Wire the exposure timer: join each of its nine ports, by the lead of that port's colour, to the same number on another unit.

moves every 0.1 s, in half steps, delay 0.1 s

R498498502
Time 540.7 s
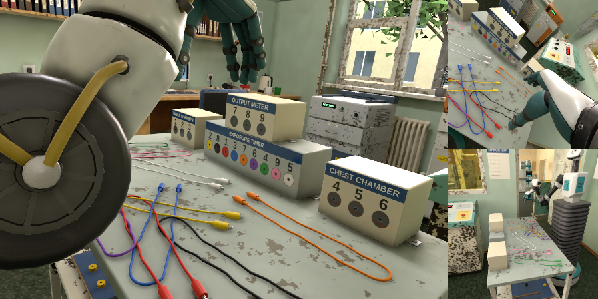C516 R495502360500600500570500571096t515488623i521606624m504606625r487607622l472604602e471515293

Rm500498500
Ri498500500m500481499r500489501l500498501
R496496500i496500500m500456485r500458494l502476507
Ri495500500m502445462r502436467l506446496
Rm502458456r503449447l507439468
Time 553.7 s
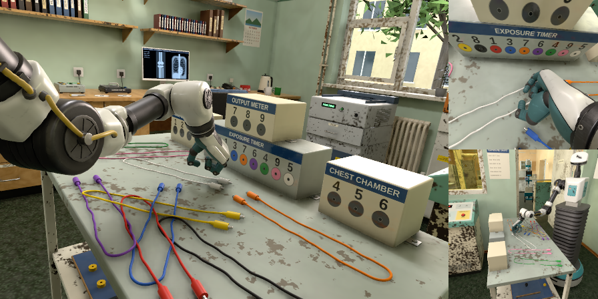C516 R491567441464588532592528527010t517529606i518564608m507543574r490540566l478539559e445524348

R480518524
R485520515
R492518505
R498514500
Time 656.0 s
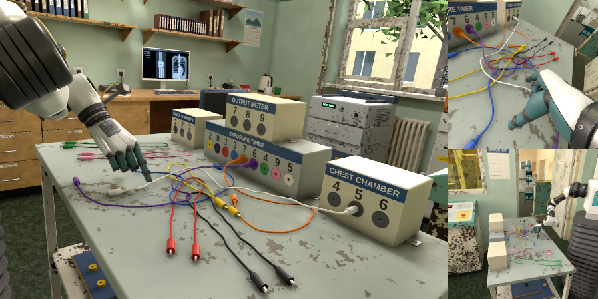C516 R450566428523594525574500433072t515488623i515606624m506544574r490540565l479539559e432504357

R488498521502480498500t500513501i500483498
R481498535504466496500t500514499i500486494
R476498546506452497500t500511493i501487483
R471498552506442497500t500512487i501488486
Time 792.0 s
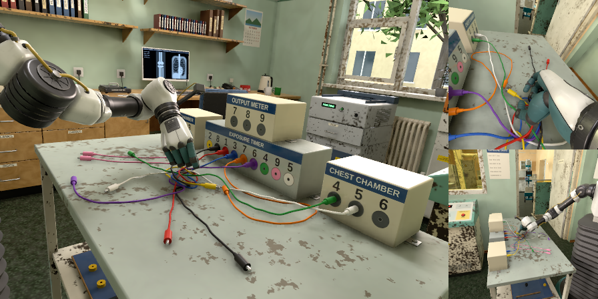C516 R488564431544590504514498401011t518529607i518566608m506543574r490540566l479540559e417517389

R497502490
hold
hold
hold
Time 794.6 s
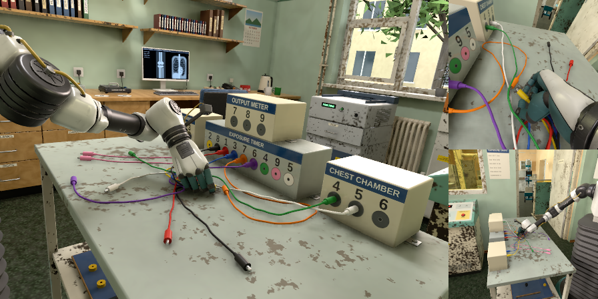C516 R497576428541590515534500406006t518531607i518562608m506543574r490540566l479540559e417516385

Rt502512493i503487492m500500498r500500498l500500498
Rt503522487i505479486m500500497r500500497
Rt503523486i504478485m500500497l500500497
Rt503522488i504479486m500500497r500500497
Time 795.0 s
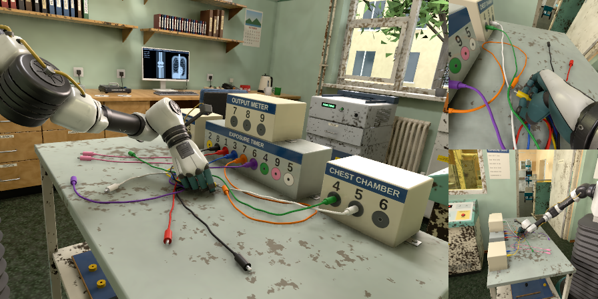C516 R497576428541590515534500406001t518535604i519558606m506543572r490540564l479540557e417516385

Rm500500497r500500497l501501498
Rt503522487i505478485m500500497r500500497l501501498
Ri505477484m500500497r500500497l500501498
hold
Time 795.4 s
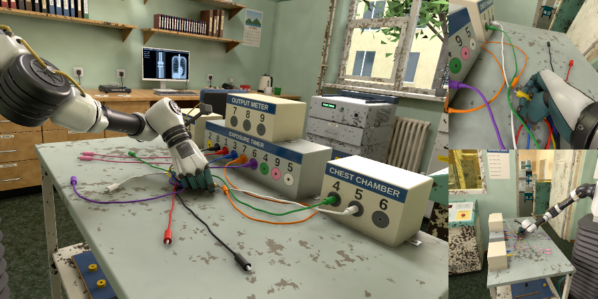C516 R497576428541590515534500406000t517536605i519558608m507543568r490540561l479540555e417516385

Rt504523485i506476483m500500497r500501497l500500498
hold
Rm500500497l500501498
Ri506476482m500501498r499501499l500501498
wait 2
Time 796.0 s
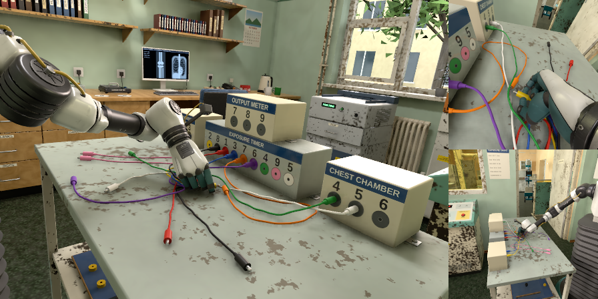C516 R497576428541590515534500406000t517536605i518558608m507543564r491541557l478541552e417516385

R498472502m500501499r500501499
R498444504498498498500
R492418517496494498500
R483412537494492497500
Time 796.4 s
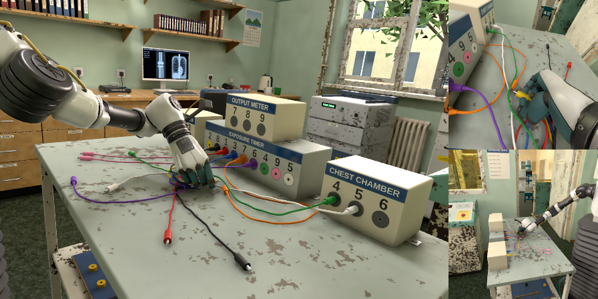C516 R497571429541590515534500406000t517536605i518558608m507545562r490542556l478542551e419513383

R472418570492488495500
R462438595490484495500
R452468614488482495500
R449486622487482493500
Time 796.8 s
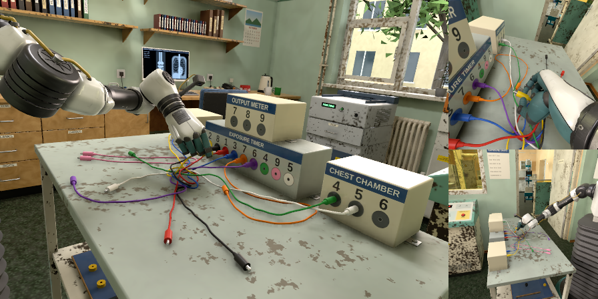C516 R492556440542590514541494409000t517536605i518558608m507545562r490542556l478542551e420514388

R447498624487480491500
R449502624489480491500
R458510621489480491500
R470520614491482491500
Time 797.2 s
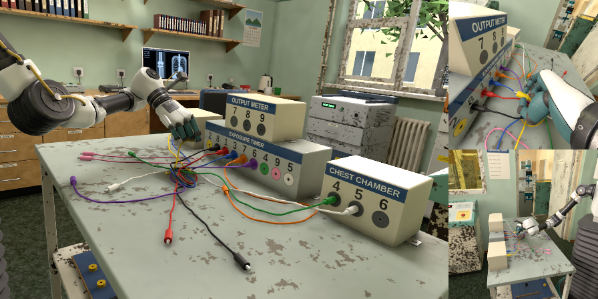C516 R483555464545589512552484416000t517536605i518558608m507545562r490542556l478542551e405529413

R498540590495486494500
R525554564498492496500
R535550537
R526536522500498498500
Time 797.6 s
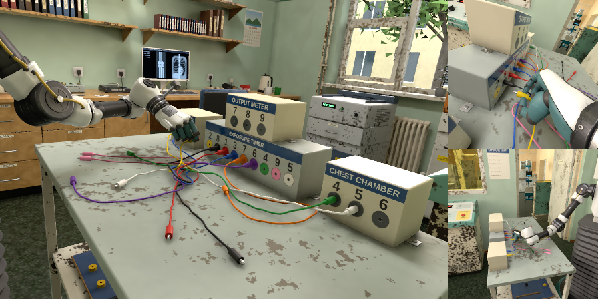C516 R482563483548587511559478422000t517536605i518558608m507545562r490542556l478542551e397529432

R515516509
hold
hold
hold
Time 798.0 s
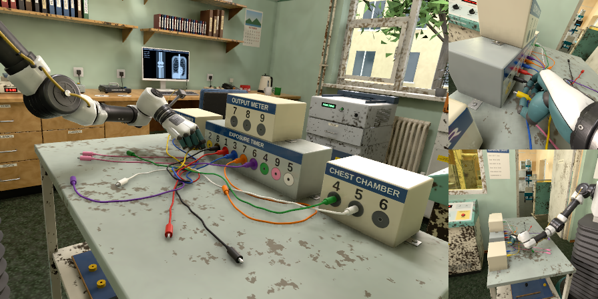C516 R486568487548587511560477423000t517536605i518558608m507545562r490542556l478542551e398526438

hold
hold
hold
R498496498
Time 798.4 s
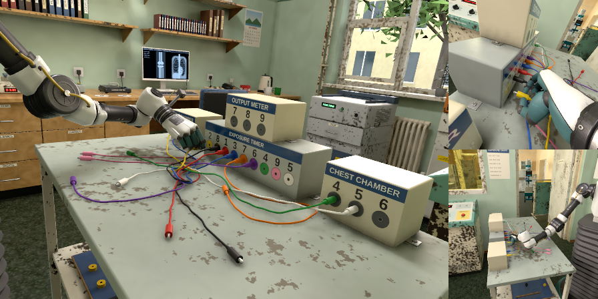C516 R486568486548587512560477423000t517536605i518558608m507545562r490542556l478542551e398526437

hold
hold
R496496498
hold
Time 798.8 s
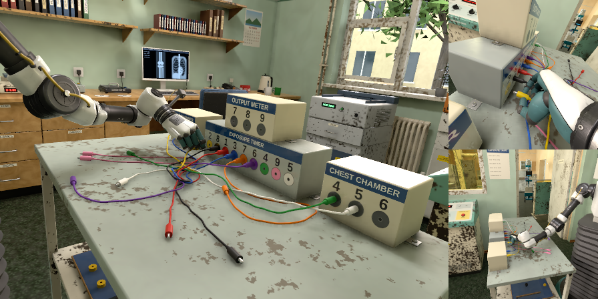C516 R486568486548587512560477423000t517536605i518558608m507545562r490542556l478542551e398526437

hold
hold
hold
hold
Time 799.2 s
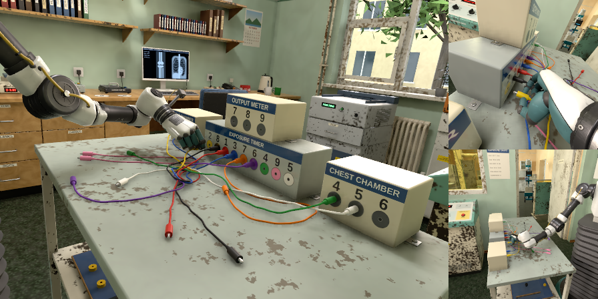C516 R486568486548587512560477423000t517536605i518558608m507545562r490542556l478542551e398526437

hold
hold
hold
hold
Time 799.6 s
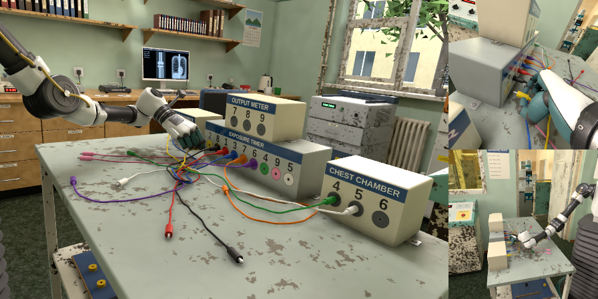C516 R486568486548587512560477423000t517536605i518558608m507545562r490542556l478542551e398526437

hold
R504496500
R510496503
R514494505
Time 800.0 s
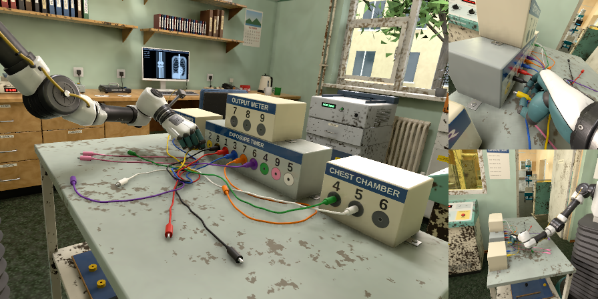C516 R486568486548587512560477423000t517536605i518558608m507545562r490542556l478542551e398526437

R513494507
R511494507
R507496507
R504492504
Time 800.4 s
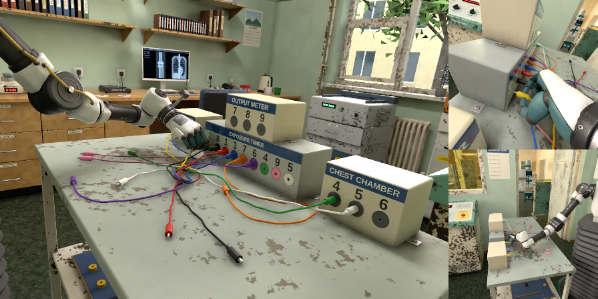C516 R489568488548587512560477423000t516536605i518558608m507545562r490542556l478542551e399524440

R500492504
R498492504
R498492504
R500490504
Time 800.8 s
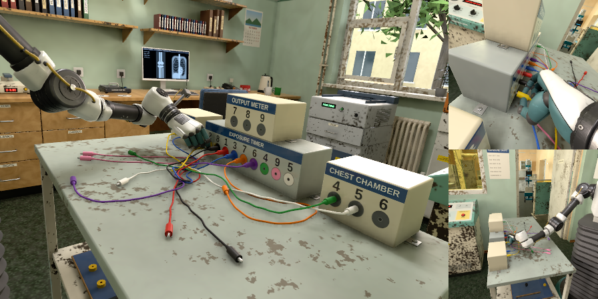C516 R490567488548587511559477423000t516536605i518558608m507545562r490542556l478542551e400523441

R502492504
R503492508502506498500
R505492510502512496500
R507490513502512496500
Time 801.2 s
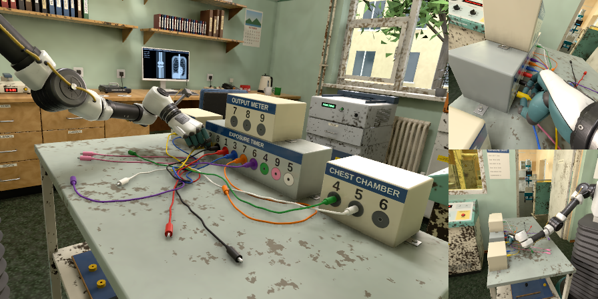C516 R490567489548587511559477423000t515536605i518558608m507545562r490542556l478542551e400522443

R509492513
R511492513
R509492513500502500500
hold
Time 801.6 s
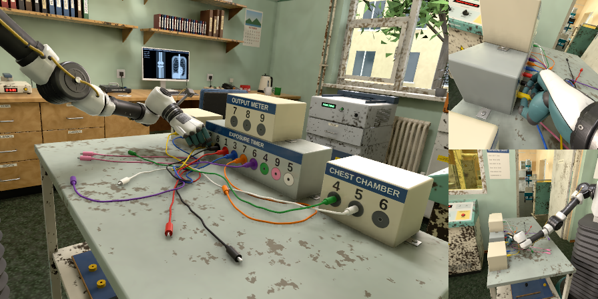C516 R491567490550586509553477419000t514536605i518558608m507545562r490542556l478542551e401518448

Rt508523484r500501500
hold
hold
R500494504
R494494499
